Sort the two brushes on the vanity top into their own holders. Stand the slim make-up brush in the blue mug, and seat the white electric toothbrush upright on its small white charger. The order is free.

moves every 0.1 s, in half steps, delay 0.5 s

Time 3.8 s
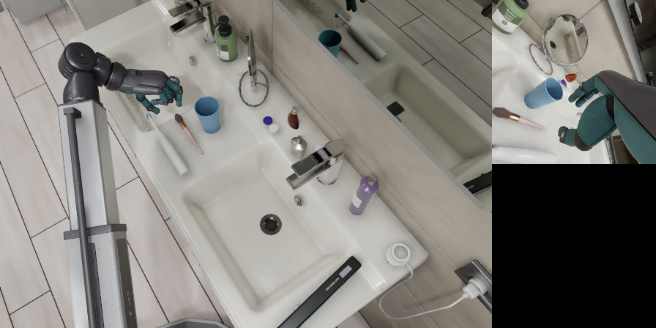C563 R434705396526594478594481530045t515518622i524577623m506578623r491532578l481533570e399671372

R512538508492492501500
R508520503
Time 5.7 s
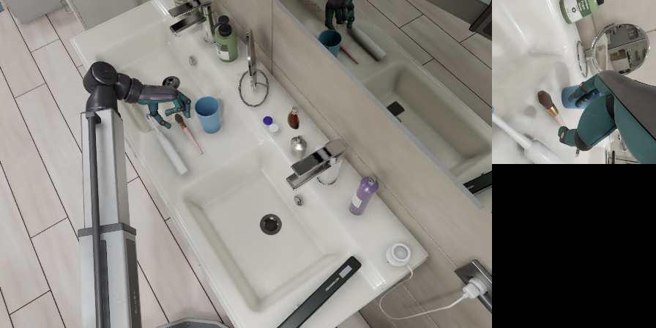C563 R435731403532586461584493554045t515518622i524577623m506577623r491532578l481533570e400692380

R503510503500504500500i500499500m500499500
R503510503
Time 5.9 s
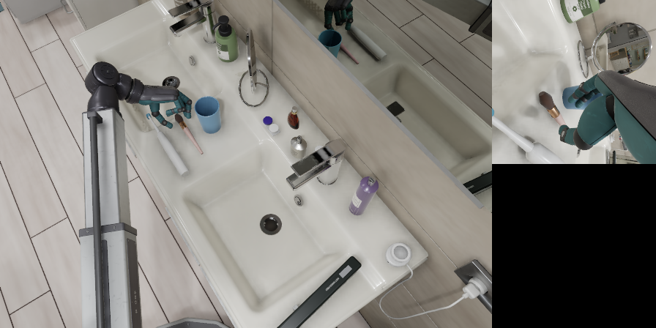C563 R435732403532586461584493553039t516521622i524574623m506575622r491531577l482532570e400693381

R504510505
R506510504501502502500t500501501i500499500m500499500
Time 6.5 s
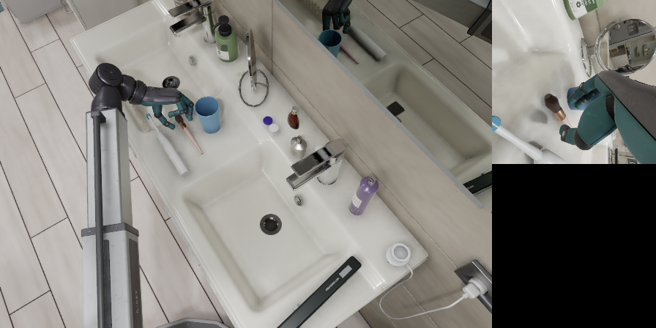C563 R436735404531586460586493551039t515521622i524574623m506575623r491532578l481532570e401696383

R503512501
R503510501
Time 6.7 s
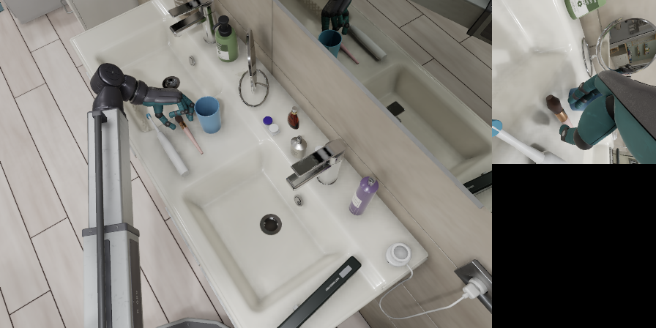C563 R436736405530586460586493550038t515521622i524574623m506574623r491532578l481532570e401697384

R502510499
R502510499500502500500
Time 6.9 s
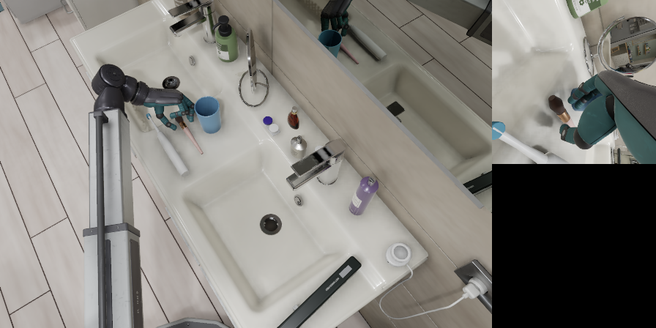C563 R436738405530586460586493550037t515522622i524574623m506574623r491532578l481532570e402698384

R500512500
R503500501500500500500
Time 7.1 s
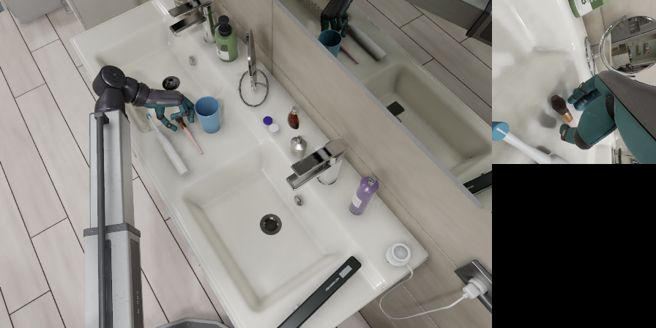C563 R437739405530586460586493550037t515522622i524574623m506574623r491532578l481532570e402699384

hold
Rt502499501
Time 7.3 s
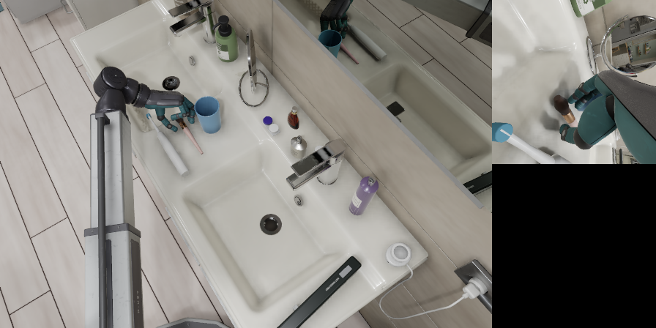C563 R437740405530586460586493550037t515522622i524574623m506574623r491532578l481532570e402700384

R502500499t501499501
hold
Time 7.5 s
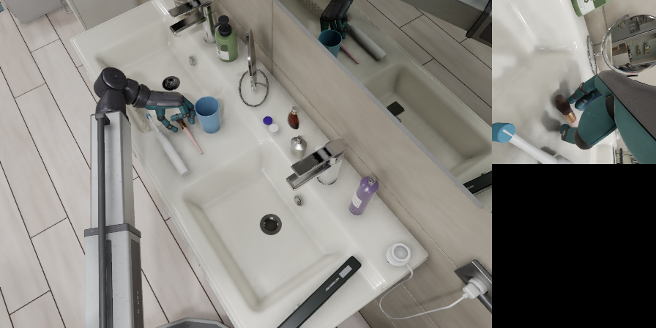C563 R436740405530586460587493549037t514522621i523574623m506574623r491532578l481532570e402701384

hold
Rt500503500i500496500m500496500
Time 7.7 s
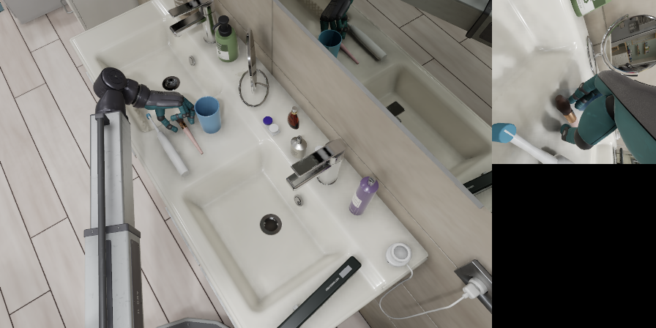C563 R437740405530586460586493550037t514522621i523574623m506574623r491532578l481532570e401701384

Rt500505500i500494500m500494500
Ri500494500m500494500
Rt500505500i500494500m500494500
Rt500504500i500493500m500494500
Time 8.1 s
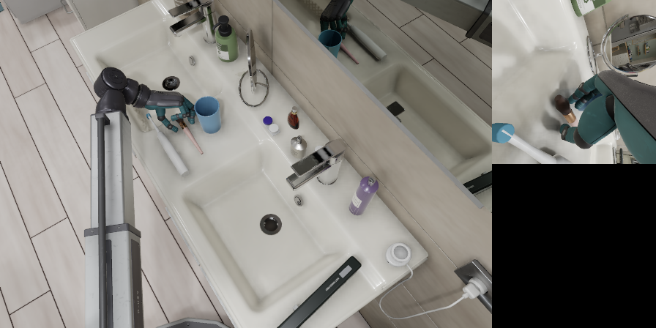C563 R437740405530586460586493550037t515522622i524574623m506574623r491532578l481532570e402701384

Rt500504500i500492499m500494500
Rt500505500i500492499m500494500
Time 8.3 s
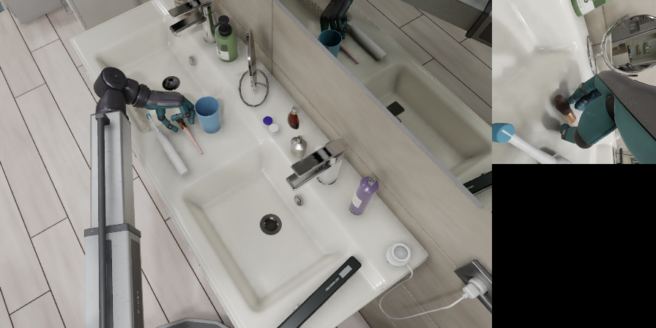C563 R437740405530586460586493550034t515523622i524572623m506572623r491532578l481532570e402701384

Rt500505500m500494500
Rt500500499m500499500
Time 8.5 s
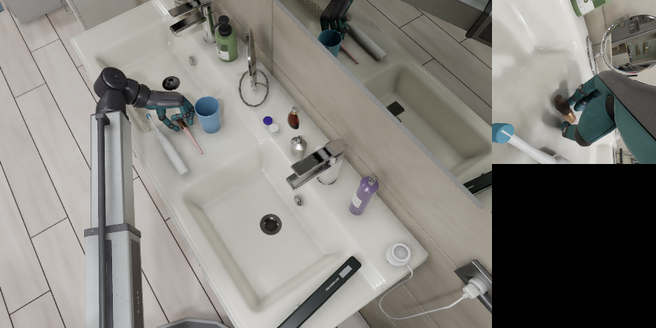C563 R437740405530586460586493550027t515527622i524569623m506568623r491532578l481532570e402701384

Rt500502499i500501500m500498499
Rt501508498i500498500m500495498r500499499l501500499
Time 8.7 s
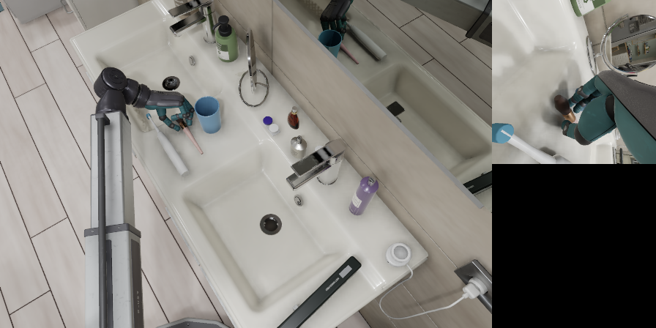C563 R437740405530586460586493550021t515529622i524565623m506564623r491532578l481532570e402701384

Rt502514496i499496499m500493497r500499496l502499496
Rt502515495i499494499m499492497
